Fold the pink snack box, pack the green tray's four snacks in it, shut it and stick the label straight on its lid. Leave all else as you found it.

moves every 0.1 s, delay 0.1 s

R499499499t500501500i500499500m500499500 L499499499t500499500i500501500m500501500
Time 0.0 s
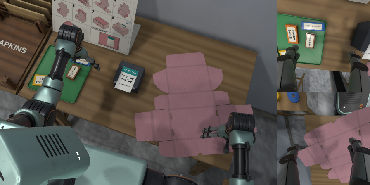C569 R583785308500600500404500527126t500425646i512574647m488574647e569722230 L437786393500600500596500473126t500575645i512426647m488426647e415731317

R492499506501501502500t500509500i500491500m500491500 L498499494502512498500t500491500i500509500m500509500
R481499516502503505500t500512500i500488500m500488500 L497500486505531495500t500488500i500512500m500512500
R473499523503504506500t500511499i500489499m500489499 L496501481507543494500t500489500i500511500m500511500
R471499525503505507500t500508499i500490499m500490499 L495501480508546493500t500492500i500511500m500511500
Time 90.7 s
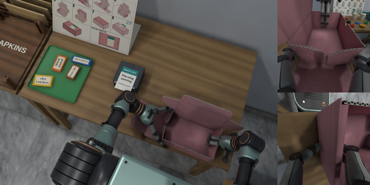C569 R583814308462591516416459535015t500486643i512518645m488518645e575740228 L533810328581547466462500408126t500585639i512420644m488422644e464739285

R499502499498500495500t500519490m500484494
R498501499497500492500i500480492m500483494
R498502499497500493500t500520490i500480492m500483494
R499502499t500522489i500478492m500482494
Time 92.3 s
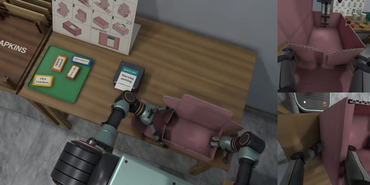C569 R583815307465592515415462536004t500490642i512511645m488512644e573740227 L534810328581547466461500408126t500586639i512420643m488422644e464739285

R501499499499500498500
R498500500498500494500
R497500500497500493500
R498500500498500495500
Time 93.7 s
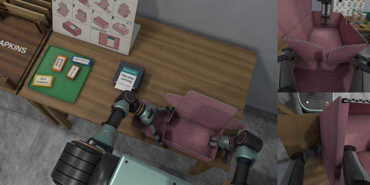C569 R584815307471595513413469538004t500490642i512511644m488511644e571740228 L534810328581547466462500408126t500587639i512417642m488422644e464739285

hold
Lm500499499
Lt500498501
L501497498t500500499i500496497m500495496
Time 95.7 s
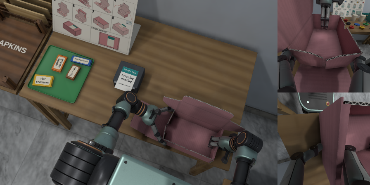C569 R584815306472595513413469538004t500490642i512511644m488511644e571740228 L535808327582547466461500408126t500582641i512422643m488423644e465739283

Lt500479508i500517507
Lt500478508i500518507
hold
hold
R498500499506499499500 Lt500476509i500520507m500517506
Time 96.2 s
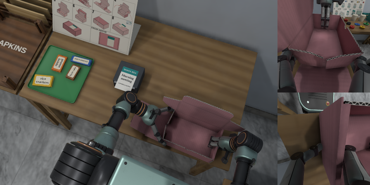C569 R584815306472595513413469538004t500490642i512511644m488511644e571740228 L535808327582547466462500408126t500582640i512421643m488424644e465739283

R498500497516499497500 Lt500470510i500524508m500521507
R498500496523499495500 Lt500467510i500527508m500524507
R497499495525499494500 Lt500465510i500528508m500525507
R497499495526499494500 Lt500465510
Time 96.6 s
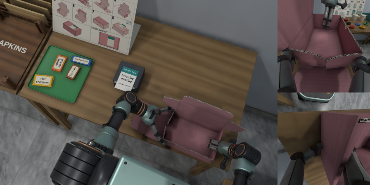C569 R584815306477591534410467529004t500490642i512511644m488511644e567741218 L535808327582547466462500408126t500582640i512423644m488424645e465739283

R498499496526499494500 Lt500469509i500524507m500522506
R499503496521499495500 Lt500476508i500518506m500516505
R500508496513498498500t500526486i500482492m500487494 Lt500484507i500512505m500510504
R501512497t500527484m500485492 Lt500490505i500507504m500505502
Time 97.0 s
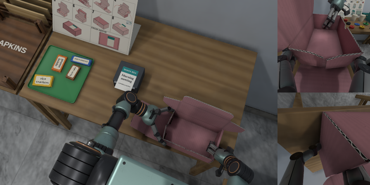C569 R583814306488582556408469524005t500487644i512509643m488509644e561739205 L535808327582547466461501408126t500582640i512422643m488423644e465739283

R501515497 Lt500493504i500505503m500503501
R501516497 Lt500491505i500508504m500504502
R501517497 Lt500484507i500516506m500511504
Lt500472509i500525508m500521506
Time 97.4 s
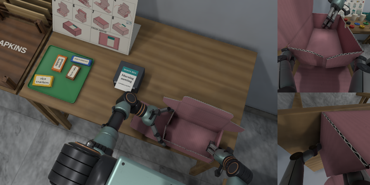C569 R583814306488581557408469525005t500488643i512509643m488509644e561739205 L535808327582547466462500408126t500583641i512420643m488422644e465739283

Lt500465510i500531509m500526507
R501514496 Lt500465509m500527507
R501511496 Lt500463510i500532509m500529508
R501507497505494500500 Lm500530508
R500504497503495499500
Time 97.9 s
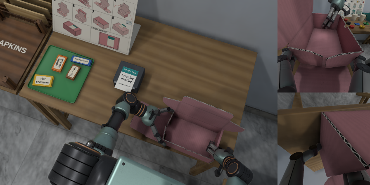C569 R583814306488582556409469526004t500488643i512509643m488509644e561739205 L535808327582547466462500408126t500581641i512423644m488424644e465739283

R500503498503496500500 Lt500467510i500526508m500525507
R499502498 Lt500475509i500520507m500518506
Lt500482508i500514506m500512505
Lt500488505i500509504m500507503
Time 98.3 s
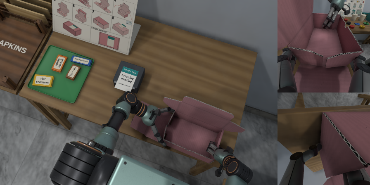C569 R584814305489583555407471525004t500488643i512509644m488509644e560739205 L535808327582547466461500408126t500583641i512423644m488424645e465739283

Lt500481508i500515506m500512505
R497503500 L500503501t500469510i500524508m500521506
R494503504 L497502505t500463511i500529509m500526507
R491502508 L494502509t500461510i500530508m500528507
R489502511 L492502511
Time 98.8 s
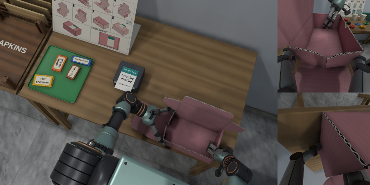C569 R583814306489583555407471524004t500488643i512509644m488509644e559739206 L535808327582547466462500408126t500583641i512423644m488424645e465739284

R489503509 L493502510t500469510i500523507m500521506
Lt500476509i500517506m500516505
Rt500524487i500485493m500488493 Lt500489505i500508504m500508503
Rt500522489i500487494m500489495 Lt500499500i500500501m500499500
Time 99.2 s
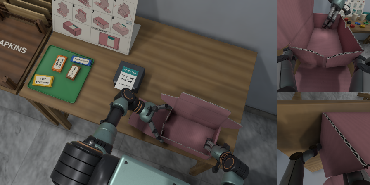C569 R581814309489583555407472524004t500488643i512509644m488509644e557739209 L533808331582547466462500408126t500584641i512424644m488424645e464738287

Rt500520490i500488495m500491495 Lt500500499i500500501m500499499
Rt500520491m500491496 Lt500501499i500499500m500497498
Rt500519491i500489496m500492496
Rt500517492i500490496m500493496 Lm500498499
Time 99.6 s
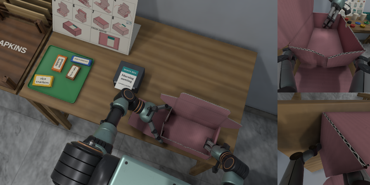C569 R581814309489583555407471524005t500487643i512509644m488509644e557739209 L533809331581547466462500408126t500587638i512419644m488422644e464738287

Rt500508496i500495498m500496498 L500499500t500499500i500495496m500497498
Rt500500499i500499500m500499500 Lt500498501i500496497m500497498
Rt500499500i500501500m500501500 Lt500501499i500495496m500494496
Rt500498500i500503500m500503500
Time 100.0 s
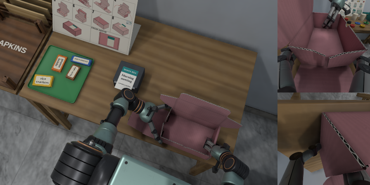C569 R581814309488582556407471523007t500486643i512509644m488510644e558739209 L533809330581547466462500408126t500588637i512417641m488419642e464738287

Ri500502500m500502500
R499502499 Lt500502499i500497498m500496498
Rt500498500i500503500m500503500 Lt500503498i500497498
Ri500504500 Lm500497498
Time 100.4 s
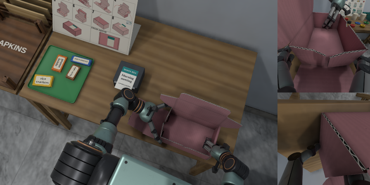C569 R580814309487582556407470522012t500483643i512512644m488512644e558739208 L533809331581547466462500408126t500591635i512413639m488414639e464738287

Rt500498500 Lt500500499
Lt500499501i500498499m500498499
Rt500492501i500508501m500507501 Lt500501500i500497498m500497498
Rt500490503i500510502m500508502 Lt500501500
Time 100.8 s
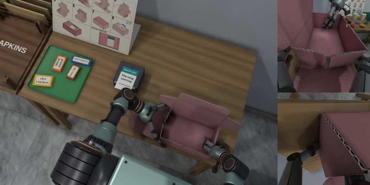C569 R580814310487581557407470522016t500482643i512516644m488514644e558739208 L532809331581547466461500408126t500592635i512411637m488411637e464738287

Rt500488503i500511502m500508502
Rt500487503i500508501 Lm500499499
Rt500487503i500503501 Li500500499
Rt500486503i500498500
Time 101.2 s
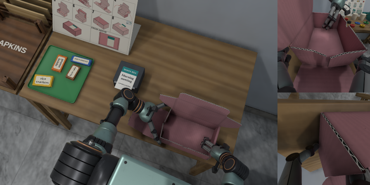C569 R580814310487581557407470522028t500479643i512527646m488522646e558739208 L532809331581547466461500408126t500593634i512409636m488409636e464738287

Rt500486503i500496500
Rt500483504i500499500m500503500 Lt500499500
Rt500482503 Lt500502497i500497498m500497498
Rt500481503m500503500
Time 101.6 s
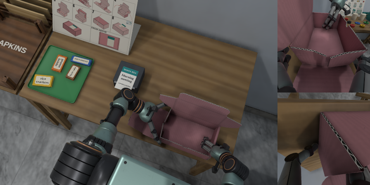C569 R580814310487581557407470521031t500476644i512525646m488524647e558739208 L532809331581547466461500408126t500592634i512409635m488409635e464738287

Rt500481503 Lt500503498i500497499
Rt500485503i500499500m500499500
R501500498494499504500t500497502i500498500m500498500 L490491504
R502491499486499509500t500506499i500494498m500493498 L473477510
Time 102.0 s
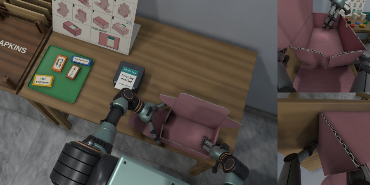C569 R580813310487581557407470522035t500473645i512525646m488526647e558739208 L532809331581547466461500408126t500595632i512406634m488406634e464738287

R503484500481499513500t500516495i500488496m500487496 L460468513500501500500
R503478502480499513500t500527489i500481493m500480493 L457466513t500498502m500501501
R502477501479499513500t500520492i500484495m500484495 L455464512501501502500t500490508i500509506m500510507
R502478501480499513500t500510497i500491498m500491498 L456464509503501506500t500486510i500511508m500512509
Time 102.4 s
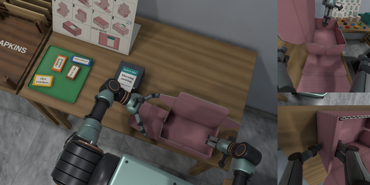C569 R580806309469590530414460531006t500490640i512512642m488513643e567741220 L513794338580549466461500408126t500593634i512407635m488408635e447736286

R502483501485499510500t500516492i500485495m500484494 L456465506506503508500t500485510i500510507m500510507
R502491500492500505500 L456467504511506510500t500486507i500512508m500514508
R500497499498500502500t500519490i500481492m500481492 L463477505518514507500t500488504i500515506m500514505
Rt500520490 L472490507526525502500t500491502i500515505m500513504
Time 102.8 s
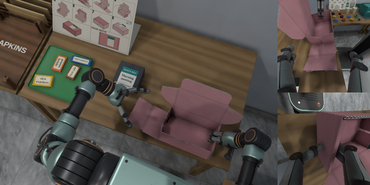C569 R581802309460590517418457537005t500490640i512512644m488512644e572740227 L495781341570564468451510413126t500574645i512422645m488424645e428728286

L481502508530532498500t500496501i500513502m500509502
Ri500481492m500480491 L486507509531534496500i500512500m500513500
Rt500520489i500480491 L489509508530534496500t500499500i500512500m500512500
L489510508531535495500t500494500i500512500m500511500
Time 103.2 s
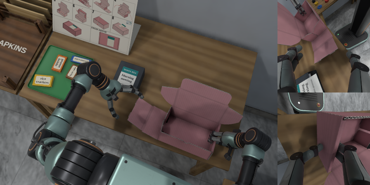C569 R581802310460590517418457536004t500490641i512512645m488512645e572740227 L488784345558575468420543457113t500570646i512439647m488440647e428727289

L489512507531535495500t500490500i500512500m500512500
L489514508531535496500t500490499i500512500m500512500
R500500498 L492523509527530498500t500491499i500512500m500512500
R500503499 L496535511521522501500t500491500i500512500m500512500
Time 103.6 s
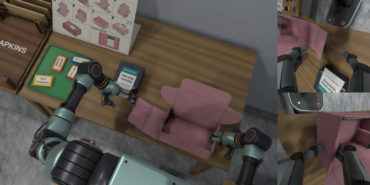C569 R581802309460590518417457536004t500490641i512512645m488512645e572740227 L484790348550583475417554513091t500560646i512452647m488452647e429727289

R501505499 L499531508513513502500t500491500i500512500m500512500
R501505499 L500515503506506502500t500490500i500512500m500512500
R501503499 Lt500490500i500512500m500512500
Lt500489500i500511500m500512500
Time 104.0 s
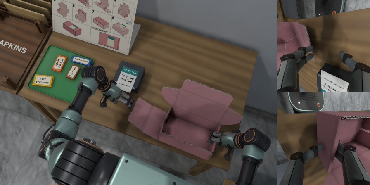C569 R581804309460590517418456536004t500490641i512511644m488511645e572740227 L483800352545587480420549535066t500549646i512466647m488466647e434730289

Lt500490500i500505500m500505500
Lt500488500i500504500m500505500
R500500499 Lt500488500m500502500
Lt500488500i500502500
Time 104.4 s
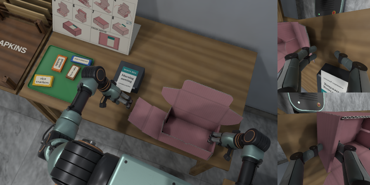C569 R581804309460590518418457536004t500490641i512511644m488511645e572740227 L483800352544587480420549535042t500533646i512474647m488475647e434730289

Lt500492498i500508498m500507498
L501499499t500497500i500501500m500501500
Rt500521489i500480490m500480489 Lt500492498i500505499m500506499
Lt500500501i500497501m500497501
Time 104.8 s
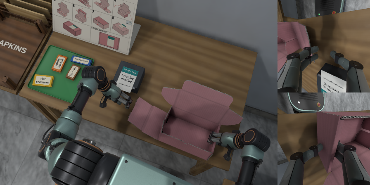C569 R581804309460590518418457536004t500490641i512511644m488511645e572740227 L483800352544587480420549535029t500525645i512478646m488478646e435731289

hold
Lt500503501
R500499499501500500500
R500502498505500499500
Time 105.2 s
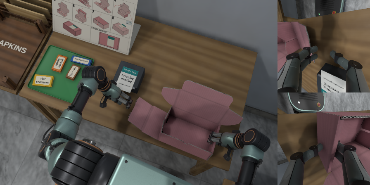C569 R581804309460590518418457536004t500490642i512511644m488511645e572740227 L483800352544587480420549535032t500525646i512476647m488476647e435731289

R499505496508500497500
R499506495510500496500
R499506496511500496500
R499506496510500496500
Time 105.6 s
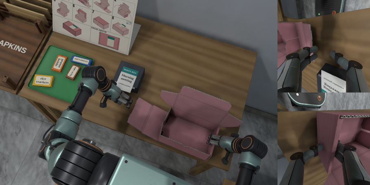C569 R580807308465589530415457530004t500490642i512511645m488511645e569741220 L483800352545587480420549535033t500526646i512476647m488476647e435731289

R499506497509500496500t500515493i500485493m500485493
Rt500504498i500496498m500495498
R500501498t500499500i500501500m500501500
Rt500498500i500502500m500502500
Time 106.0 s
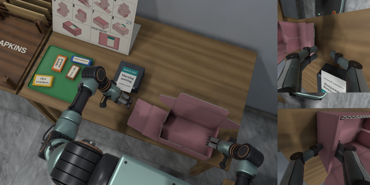C569 R580808308469588537413458527006t500489642i512512645m488512645e567741216 L483800351544587480420549535033t500526646i512476647m488476647e435731289

Rt500497500i500503500m500503500
Rt500495501i500505500m500505500
Rt500486503i500510501m500511501
Ri500510501
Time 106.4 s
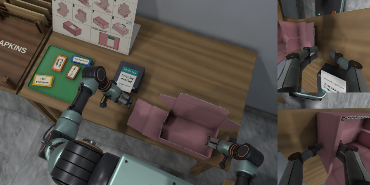C569 R580808308469588536413458527019t500483643i512518645m488519645e567741215 L483800352544587480420549535033t500526646i512476647m488476647e435731289

Rt500491502m500507501
Rt500496501i500504501m500504501
R500498500499500501500t500498501
R501492500494500503500
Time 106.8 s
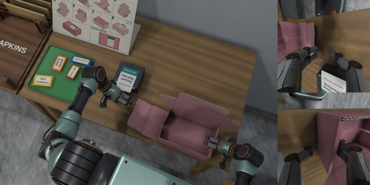C569 R580808308468588536414457527035t500474645i512526646m488526647e567741216 L483800352544587480420549535033t500526646i512476647m488476647e435731289

R501486500489500505500i500501500
R501483500486500506500
R501484499486499506500
R501489499491499504500
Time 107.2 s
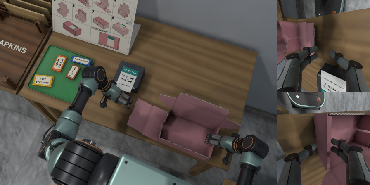C569 R580802308461590520417456535036t500473645i512526646m488526647e571741224 L483800352544587480420549535033t500526646i512476647m488476647e435731289

hold
L500498498
Rt500505500i500495500m500495500
hold
